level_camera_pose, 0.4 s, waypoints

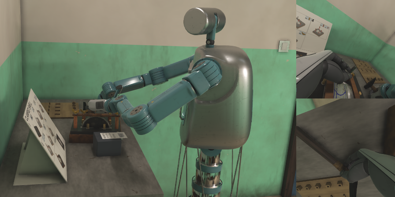R -286 646 2076, -69 29 66, 14 95 -26, 11, tips 17 43 122, 21 68 126, 4 68 125. L -234 532 1797, -21 36 91, 97 -3 24, 2, tips 16 -39 124, 23 -56 126, 4 -57 126. Base. Camera 1535, 2 26 97, 100 -6 0
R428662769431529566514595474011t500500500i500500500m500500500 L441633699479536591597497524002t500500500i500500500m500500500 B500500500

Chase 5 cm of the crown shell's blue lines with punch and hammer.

R429656769431529566514595474000t503523488i499483495m500491497 L441633699479536591597497524000t502479491i498514495m501508496
